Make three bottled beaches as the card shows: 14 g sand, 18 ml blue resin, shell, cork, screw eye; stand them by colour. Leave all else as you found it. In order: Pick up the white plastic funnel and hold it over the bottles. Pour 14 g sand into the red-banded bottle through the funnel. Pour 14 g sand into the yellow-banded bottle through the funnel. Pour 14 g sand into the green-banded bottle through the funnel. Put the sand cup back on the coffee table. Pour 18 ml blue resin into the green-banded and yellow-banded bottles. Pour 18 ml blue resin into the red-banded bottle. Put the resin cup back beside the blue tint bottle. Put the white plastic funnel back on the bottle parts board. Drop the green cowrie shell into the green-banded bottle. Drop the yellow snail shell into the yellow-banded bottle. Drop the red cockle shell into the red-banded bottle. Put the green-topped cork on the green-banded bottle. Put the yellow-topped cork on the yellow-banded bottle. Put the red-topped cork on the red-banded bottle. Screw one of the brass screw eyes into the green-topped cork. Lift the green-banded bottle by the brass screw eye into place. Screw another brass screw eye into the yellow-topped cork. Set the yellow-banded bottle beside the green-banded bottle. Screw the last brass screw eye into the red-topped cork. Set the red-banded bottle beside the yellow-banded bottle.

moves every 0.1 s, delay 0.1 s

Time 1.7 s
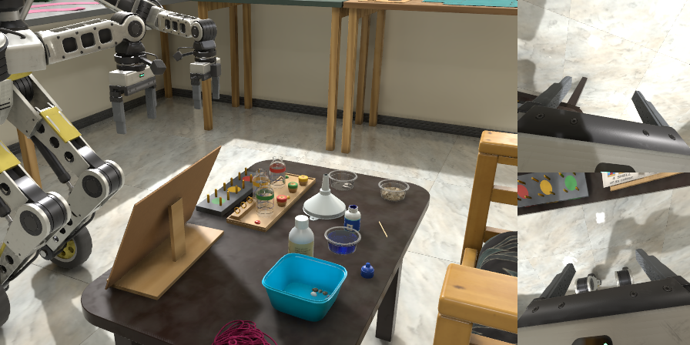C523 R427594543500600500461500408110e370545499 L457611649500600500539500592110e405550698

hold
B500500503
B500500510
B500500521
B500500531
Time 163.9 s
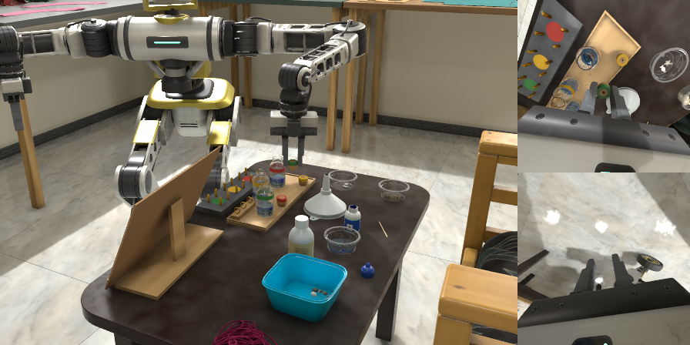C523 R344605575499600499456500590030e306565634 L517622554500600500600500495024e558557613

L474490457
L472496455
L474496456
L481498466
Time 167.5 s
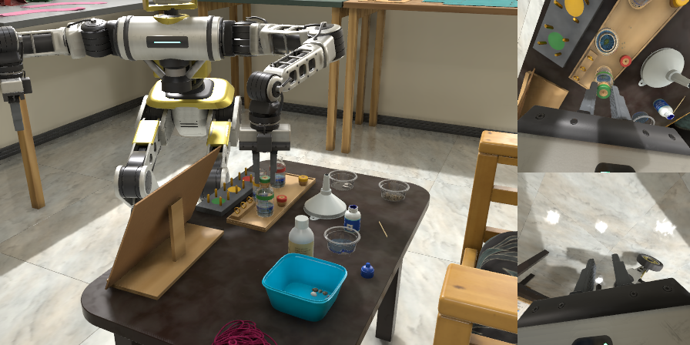C523 R344605575499600500456500590030e306565634 L500623527500600500600500495024e539556586

hold
hold
hold
hold
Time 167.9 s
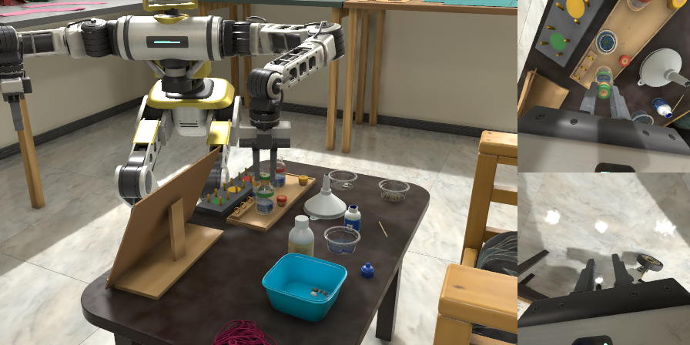C523 R344605575499600499456500590030e306565634 L500621527500600500600500496024e539555586

hold
hold
hold
hold
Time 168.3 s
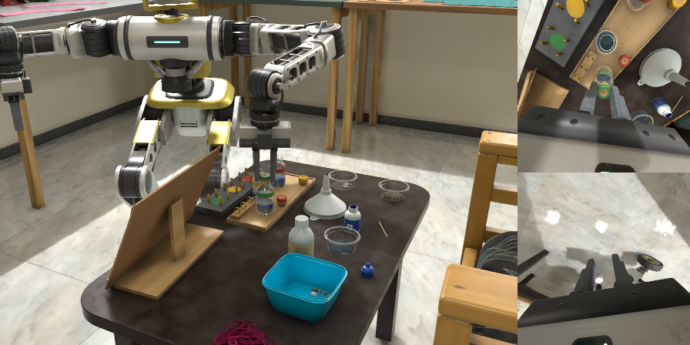C523 R344605575499600499456500590030e306565634 L500621527500600500600500496024e539555586

hold
hold
L500501500
L500503500
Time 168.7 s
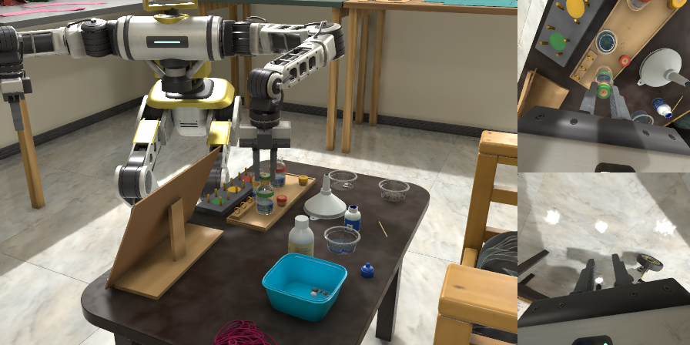C523 R344605575499600500456500590030e306565634 L500621527500600500600500496024e539555586

L500504500
L500504500
hold
L500501500500500500510
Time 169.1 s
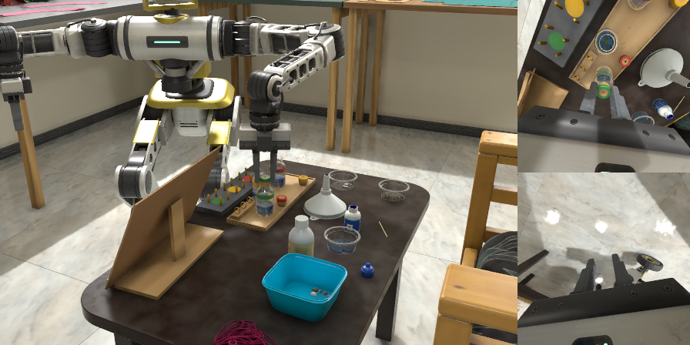C523 R344605575499600500456500590030e306565634 L500623527500600500600500496024e539556586

L500500500500500500508
hold
hold
L500499500
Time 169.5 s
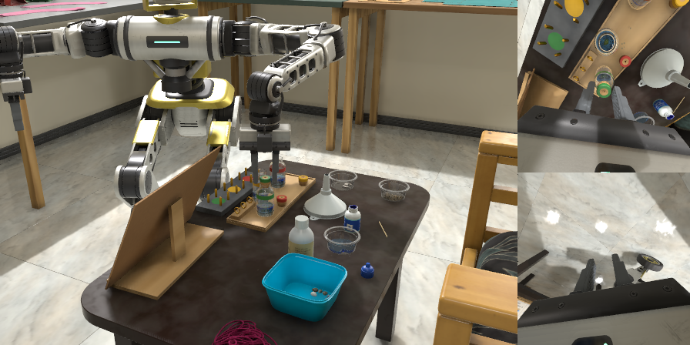C523 R344605575499600499456500590030e306565634 L500623527500600500600500496032e539556586

L500493500
L501487502
L509486515
L518487528
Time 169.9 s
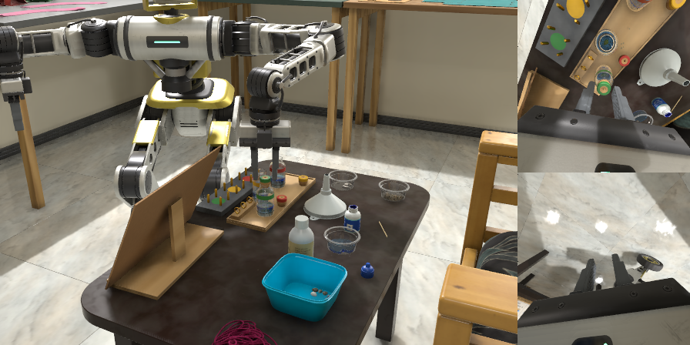C523 R344605575499600500456500590030e306565634 L500620527500600500600500496032e540555587

L524492538e528496533
L526498543500500500503
L528501545
L529502545
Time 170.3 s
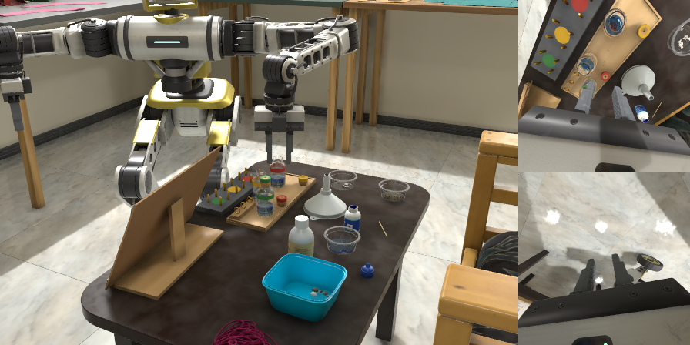C523 R344605575499600500456500590030e306565634 L510616542500600499600500496035e552554601

L528501544
L525501541
L519501531
L512501519
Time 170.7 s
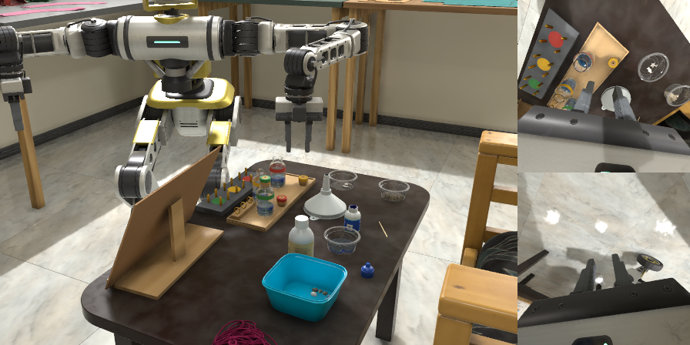C523 R344605575499600500456500590030e306565634 L522617562500600499600500496035e562559622

L506501509
hold
L500500500
hold
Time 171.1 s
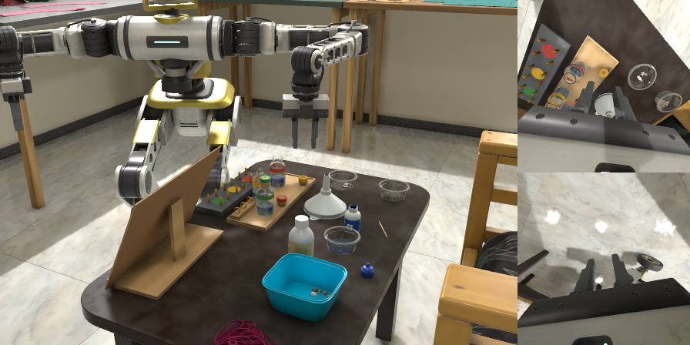C523 R344605575499600500456500590030e306565634 L525617567500600499600500496035e563560629

hold
L500500500
hold
hold
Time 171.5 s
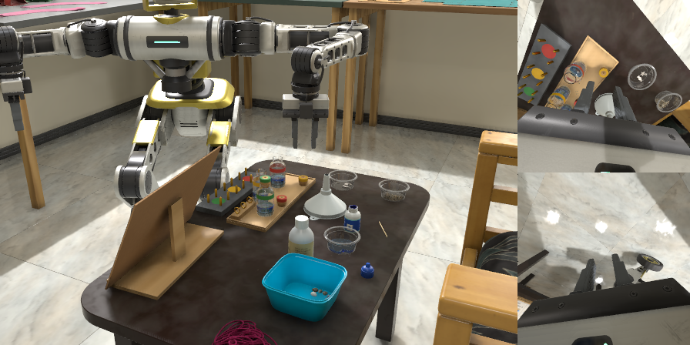C523 R344605575499600499456500590030e306565634 L525617567500600499600500496035e563560628

hold
hold
hold
hold
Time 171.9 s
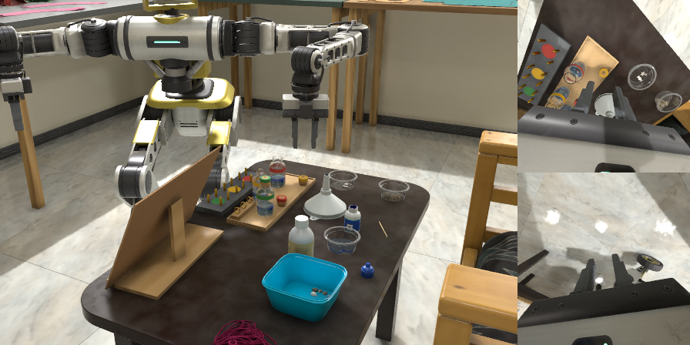C523 R344605575499600499456500590030e306565634 L525617567500600499600500496035e563560628

L500505500
L500512500501500500500
L500522500
L500529500
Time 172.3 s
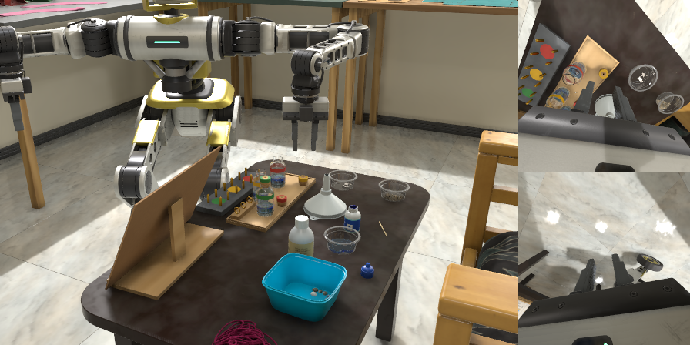C523 R344605575499600499456500590030e306565634 L525620567500600500600500496035e563561628

L500534501
L500534500
L500527500
L500519500
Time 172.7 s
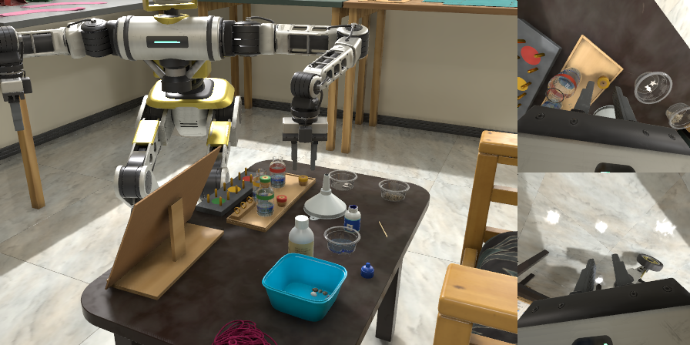C523 R344605575499600499456500590030e306565634 L525634567500600501600500496035e563562626

L500512500
L500506500
L500502500
hold
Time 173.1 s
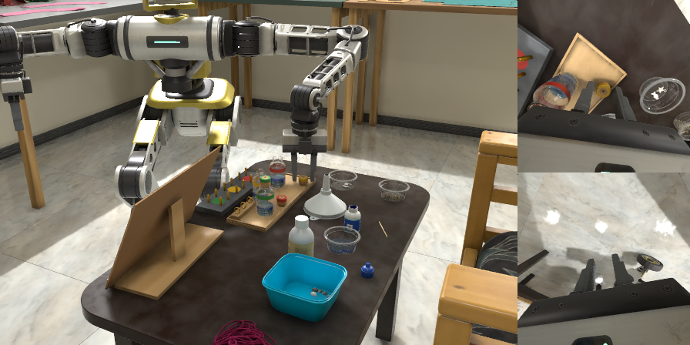C523 R344605575499600499456500590030e306565634 L525640567500600500600500496035e562562624

hold
L500500500500500500465
hold
hold
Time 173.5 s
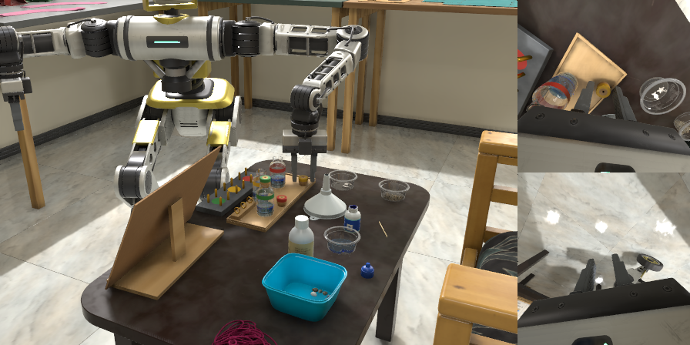C523 R344605575499600499456500590030e306565634 L525640567500600500600500496023e562562624

hold
hold
hold
hold
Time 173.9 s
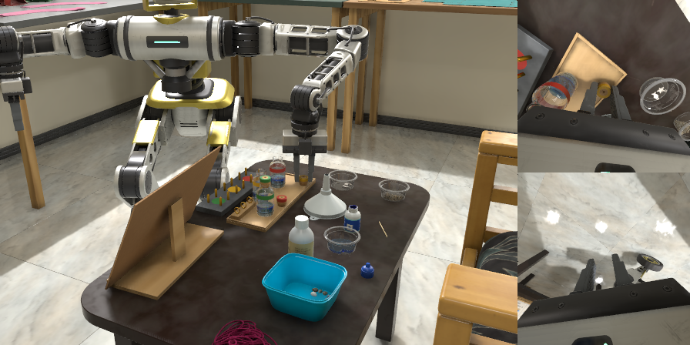C523 R344605575499600500456500590030e306565634 L525640567500600500600500496023e562562624

hold
hold
hold
L500492500
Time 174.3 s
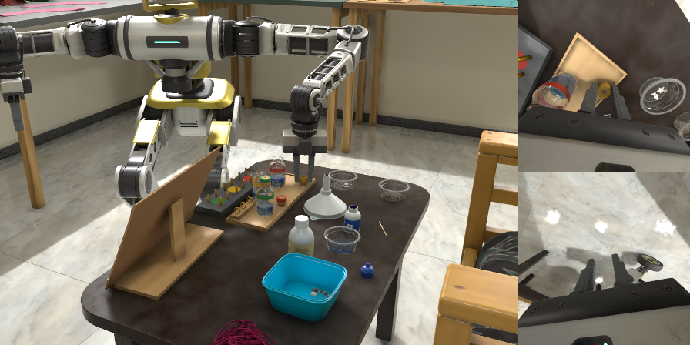C523 R344605575499600500456500590030e306565634 L525640567500600500600500496023e562562624

L500481500
L500467500
L498458498500500500500
L490458492
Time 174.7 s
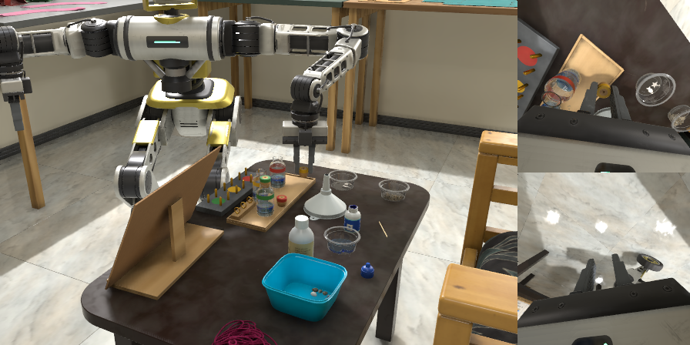C523 R344605575499600500456500590030e306565634 L525632567500600500600500496023e563562627

L480464483e494489477
L469477473e488484461
L461490467
L459495465
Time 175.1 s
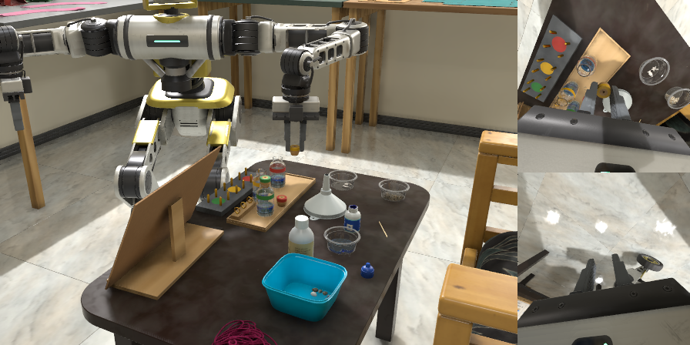C523 R344605575499600499456500590030e306565634 L517617560500600500600500496023e560557617

L460496468
L469498475
L481498484499500501500
L491499492
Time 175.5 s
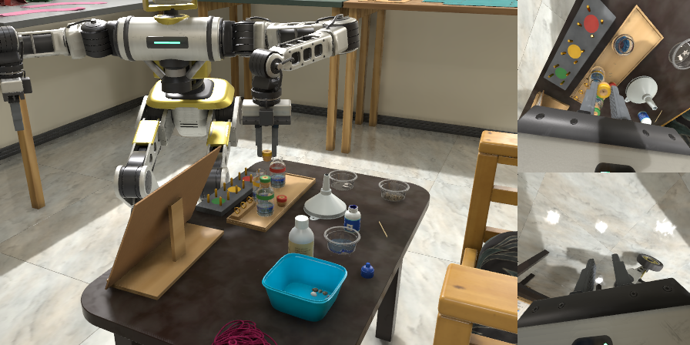C523 R344605575499600499456500590030e306565634 L500615546501600501600499496023e550553598

hold
hold
hold
hold
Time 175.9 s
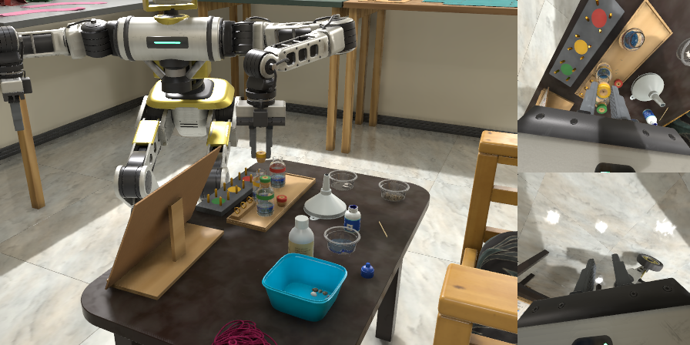C523 R344605575499600499456500590030e306565634 L498614544500600500600500496023e548553596

hold
hold
hold
hold
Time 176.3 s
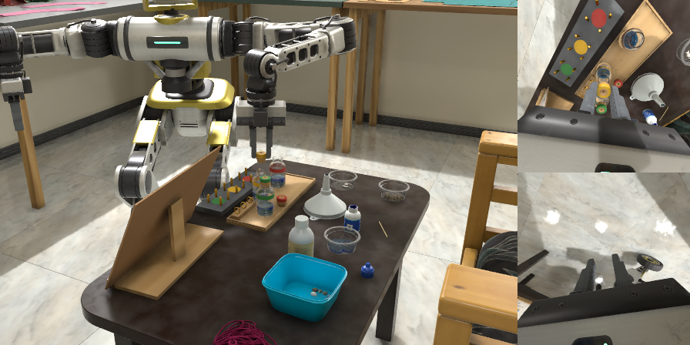C523 R344605575499600500456500590030e306565634 L498615544500600500600500496023e548553596

hold
hold
L500504501
L500508501
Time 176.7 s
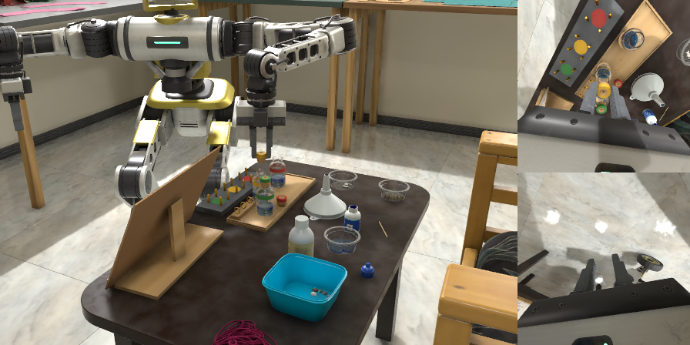C523 R344605575499600500456500590030e306565634 L498615544500600500600500496023e548553596

L500512501
L499514501
L500513500
L500511500
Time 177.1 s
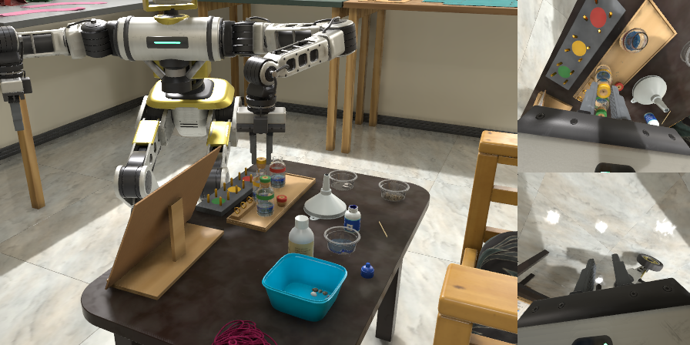C523 R344605575499600499456500590030e306565634 L498619545500600500600500496023e548554596

L500510500
L500508500
L500508500
L500508500
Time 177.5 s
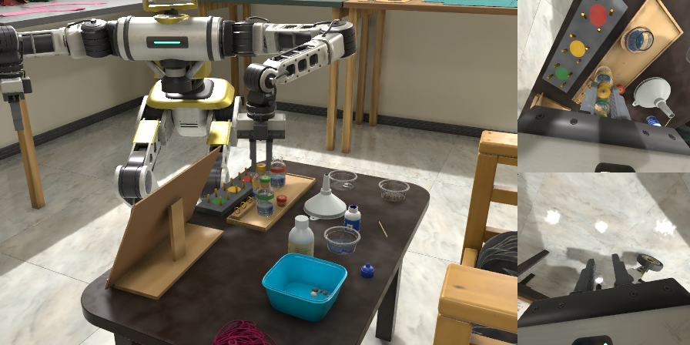C523 R344605575499600499456500590030e306565634 L498623545500600500600500496023e548556595

L501508501
hold
hold
hold
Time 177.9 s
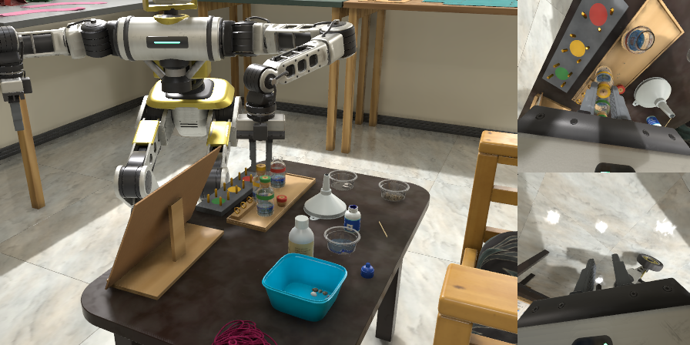C523 R344605575499600499456500590030e306565634 L498623545500600499600500496023e548556595

L501506501e499498499
L501504501
L500501501
L500497501
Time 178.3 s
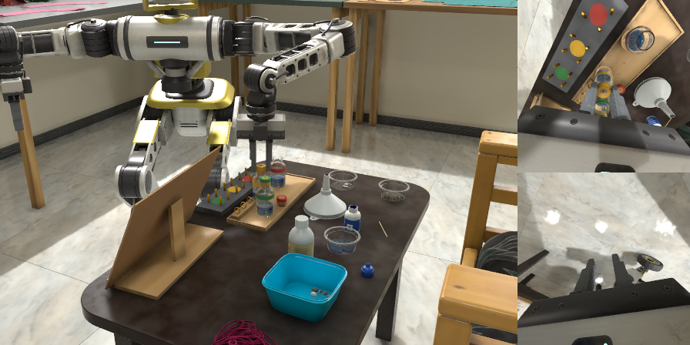C523 R344605575499600499456500590030e306565634 L498623545500600499600500496023e548555595

L500495500
L500494499
hold
hold
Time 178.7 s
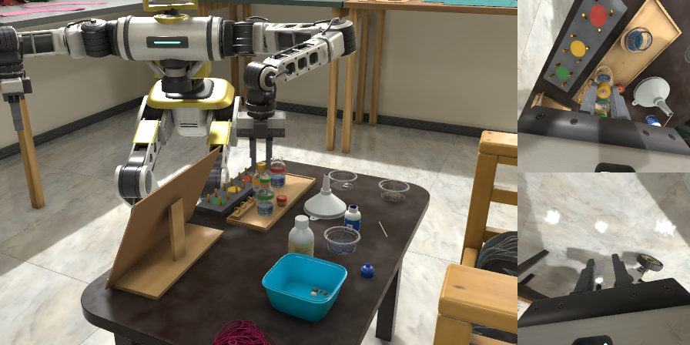C523 R344605575499600500456500590030e306565634 L498621545500600500600500496023e548554595

hold
hold
hold
hold
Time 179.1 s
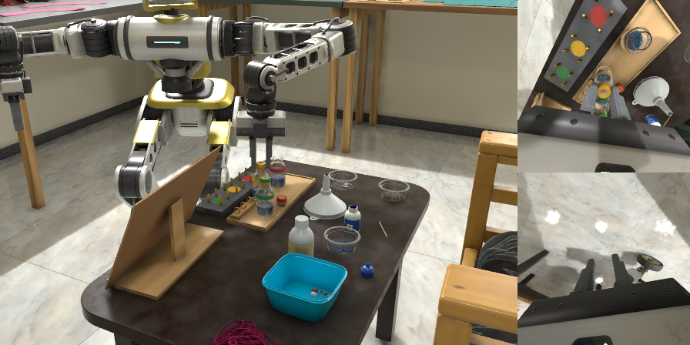C523 R344605575499600499456500590030e306565634 L498621545500600500600500496023e548554595

hold
hold
hold
hold
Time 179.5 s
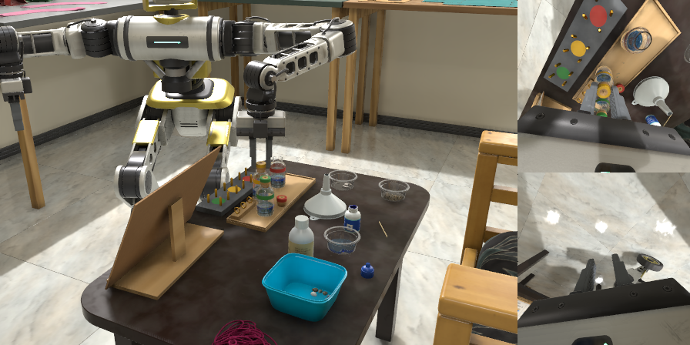C523 R344605575499600499456500590030e306565634 L498621545500600500600500496023e548554595

hold
L500501500
L500503500
L500504500
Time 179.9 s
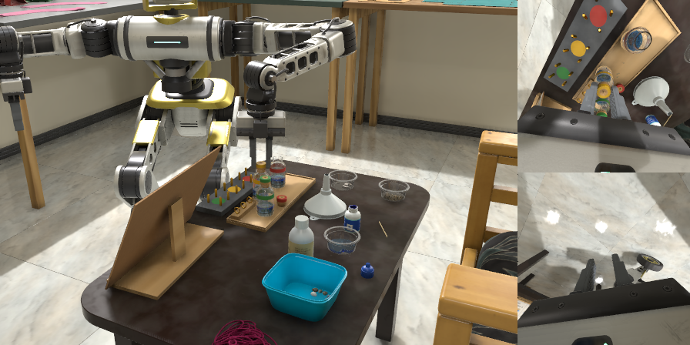C523 R344605575499600500456500590030e306565634 L498621545500600500600500496023e548554595

L500504500
hold
L500500500500500500510
L500500500500500500509
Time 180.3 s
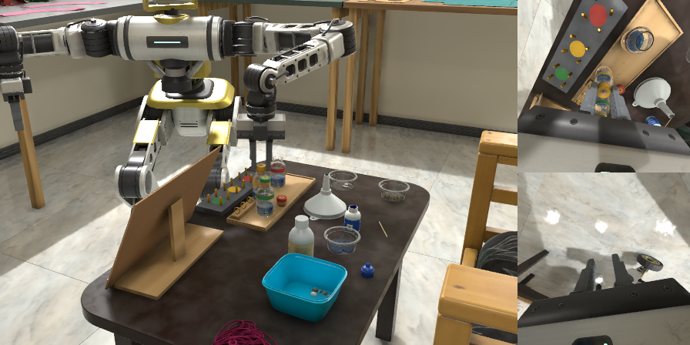C523 R344605575499600499456500590030e306565634 L498623545500600500600500496023e548555595

L500499500
L500492500
L503486498
L517486491
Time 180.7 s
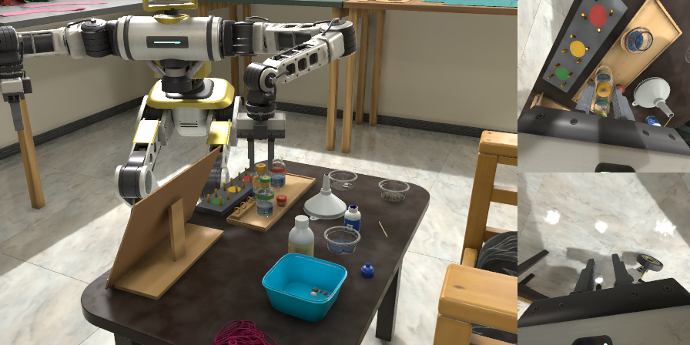C523 R344605575499600500456500590030e306565634 L498621545500600500600500496032e548554595

L530490483
L529494483500500500503
L521499488
L511501494
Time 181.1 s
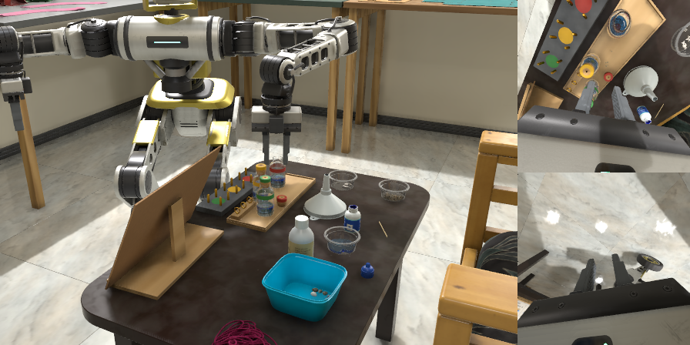C523 R344605575499600499456500590030e306565634 L507617539499600500600501496035e549554597

hold
hold
L500500500
hold
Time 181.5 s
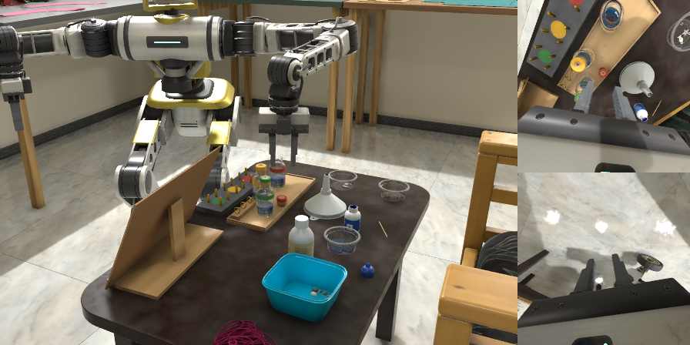C523 R344605575499600499456500590030e306565634 L510617537500600500600500496035e550554598

hold
hold
hold
hold
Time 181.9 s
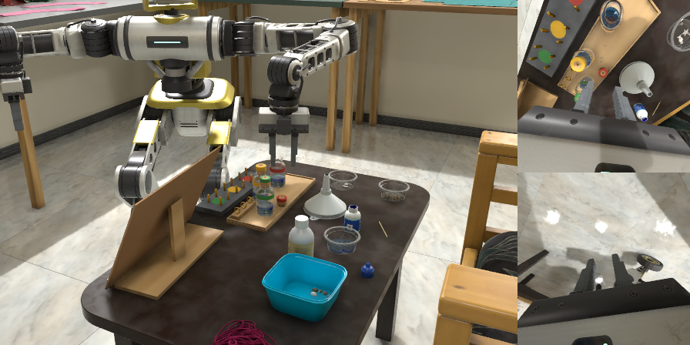C523 R344605575499600499456500590030e306565634 L510617537500600500600500496035e550554598

hold
hold
hold
hold
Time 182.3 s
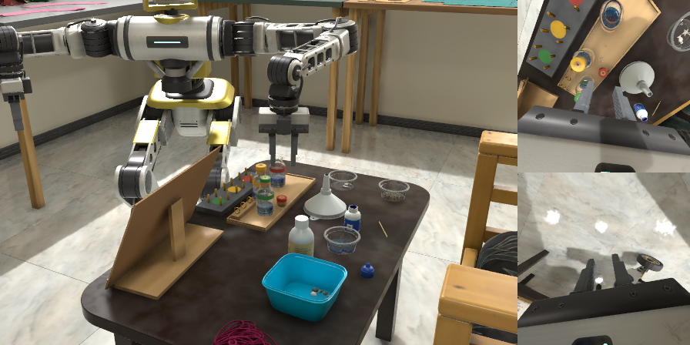C523 R344605575499600499456500590030e306565634 L510617537500600500600500496035e550554598

hold
L500505500
L499512500
L499522500500500499500e498503497
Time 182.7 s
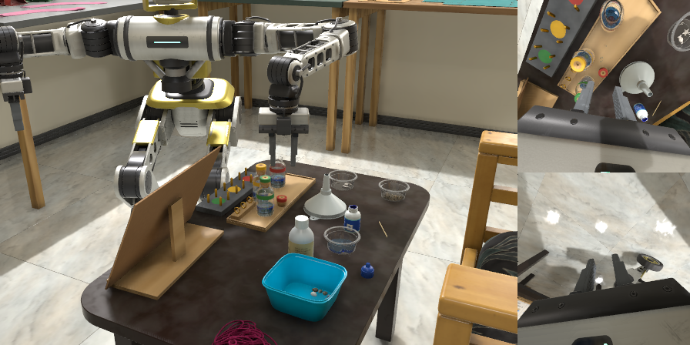C523 R344605575499600499456500590030e306565634 L510617537500600500600500496035e550555598

L499530499e496505494
L500534499
L500535500
L500528500
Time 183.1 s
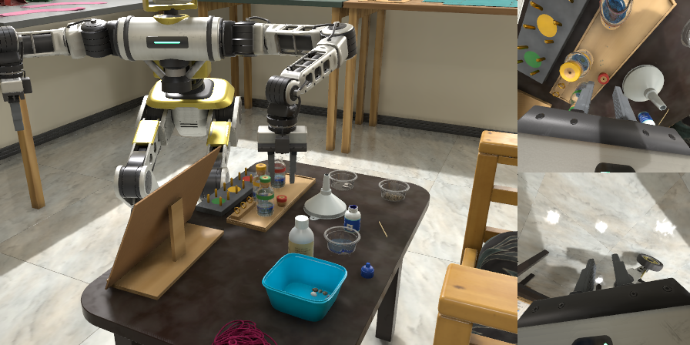C523 R344605575499600499456500590030e306565634 L510630537501600500600499496035e548557596

L500520500
L500512500
L500507500
hold
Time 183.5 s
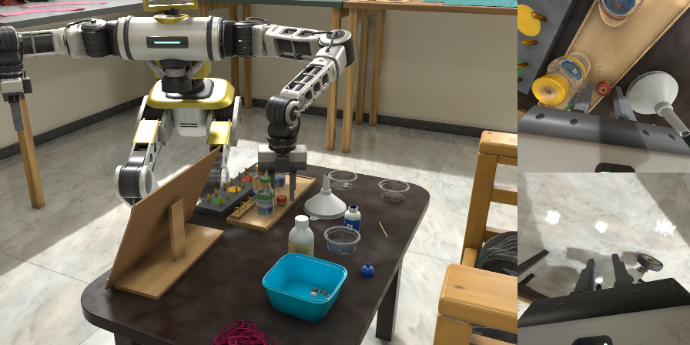C523 R344605575499600499456500590030e306565634 L510639537501600500600499496035e547561594

hold
L500500500500500500465
hold
hold
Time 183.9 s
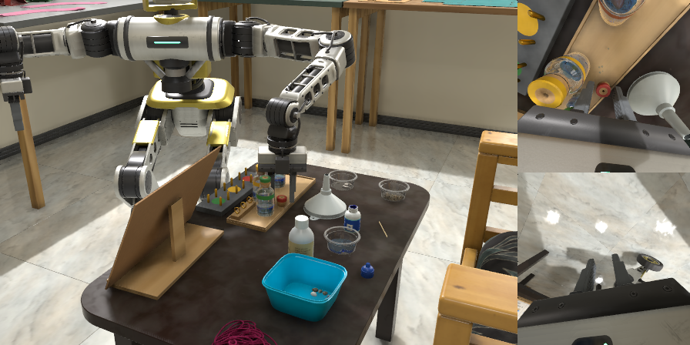C523 R344605575499600499456500590030e306565634 L510640537501600500600499496030e547561594

hold
hold
hold
hold
